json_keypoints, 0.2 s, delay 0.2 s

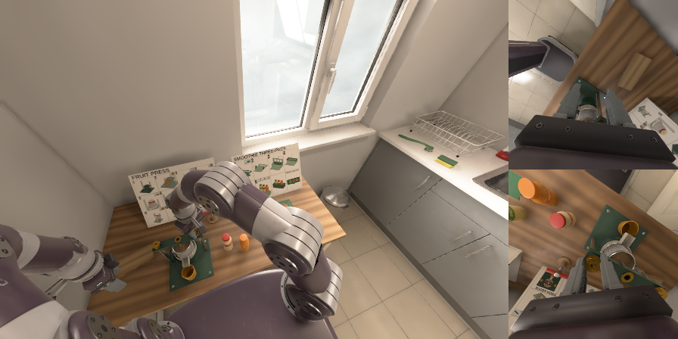R 390 90 209, -1 -1 -100, -62 78 0, 28. L 294 341 247, 1 -1 -100, 90 43 0, 46. Base. Camera 18 -25 878, 67 -24 -71, -34 -94 0
{"right": {"points": [391.9, 90.9, 328.9, 405.2, 71.0, 209.0, 375.4, 108.3, 209.0]}, "left": {"points": [293.2, 341.5, 366.9, 323.9, 355.1, 247.1, 264.1, 326.6, 246.8]}, "base": [0.0, 0.0, 0.000]}

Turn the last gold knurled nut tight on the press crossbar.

{"right": {"points": [390.6, 89.8, 328.1, 384.5, 68.8, 208.2, 394.9, 109.3, 207.9]}, "left": {"points": [293.4, 341.1, 366.9, 324.2, 354.9, 247.0, 264.4, 326.4, 246.7]}}
